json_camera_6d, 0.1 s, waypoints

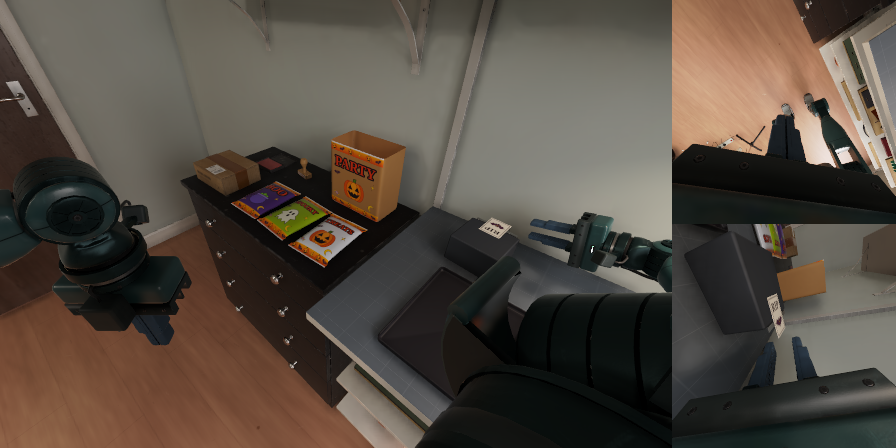R 464 14 674, -64 -25 73, -16 -88 -45, 24. L -229 143 379, 1 78 62, 100 0 0, 0. Base. Head -39 38. Camera 1365, 0 -79 -61
{"right": {"position": [0.464, 0.014, 0.674], "rotation": [-0.754, 0.402, -0.519, -0.161, -0.879, -0.448], "gripper": 0.024}, "left": {"position": [-0.229, 0.143, 0.379], "rotation": [-0.001, -0.620, 0.784, 1.000, -0.005, -0.002], "gripper": 0.000}, "base": [0.000, 0.000, 0.000], "head": [-0.682, 0.660]}

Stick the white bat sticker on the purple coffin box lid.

{"right": {"position": [0.456, 0.018, 0.687], "rotation": [-0.755, 0.407, -0.514, -0.136, -0.864, -0.485], "gripper": 0.024}, "left": {"position": [-0.229, 0.142, 0.379], "rotation": [-0.001, -0.619, 0.786, 1.000, -0.003, -0.002], "gripper": 0.005}, "base": [0.000, 0.000, 0.000], "head": [-0.679, 0.661]}
